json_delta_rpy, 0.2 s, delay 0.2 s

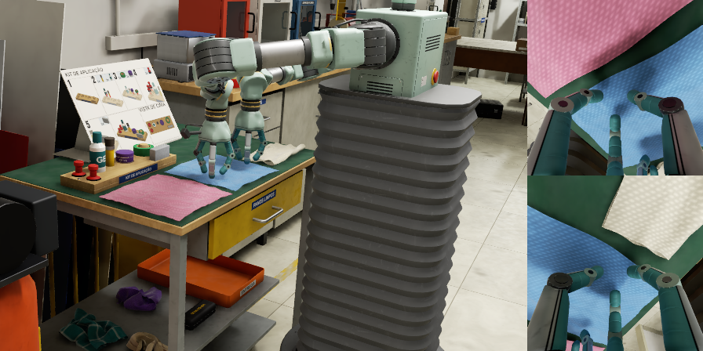R 437 60 834, 0 0 -100, -100 3 0, 40, tips 0 -28 147, 24 14 147, -24 14 147. L 445 244 834, 0 0 -100, 100 -4 0, 41, tips 0 29 147, 25 -14 147, -24 -14 147. Base. Camera -467 1701 1382, 44 -85 -31, -88 -47 6

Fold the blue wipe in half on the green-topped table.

{"left": {"grip": 0.38, "thumb": {"thumb_x": 0.0, "thumb_y": 8.8, "thumb_z": -1.1}}}
